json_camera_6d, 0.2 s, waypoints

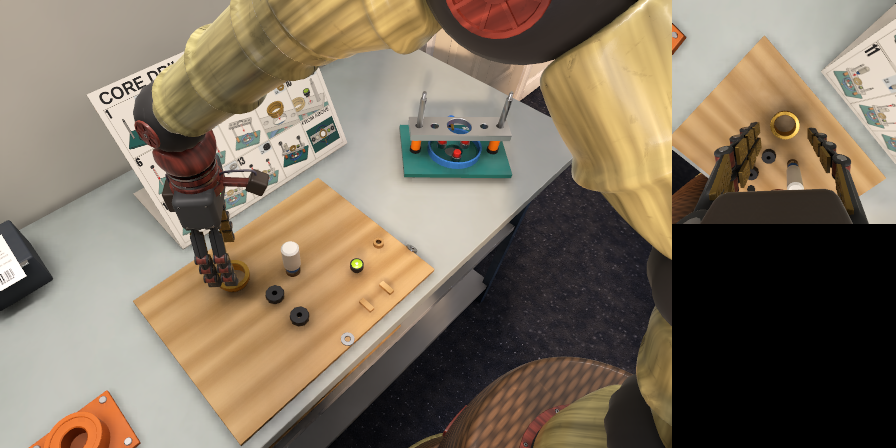R -179 49 742, 2 62 78, -5 -78 62, 74. Camera 700, -1 -62 -78
{"arm": {"position": [-0.179, 0.049, 0.742], "rotation": [-0.998, 0.054, -0.015, -0.052, -0.781, 0.623], "gripper": 0.074}}

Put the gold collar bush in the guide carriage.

{"arm": {"position": [-0.178, 0.060, 0.756], "rotation": [-0.998, 0.052, -0.026, -0.057, -0.781, 0.622], "gripper": 0.074}}
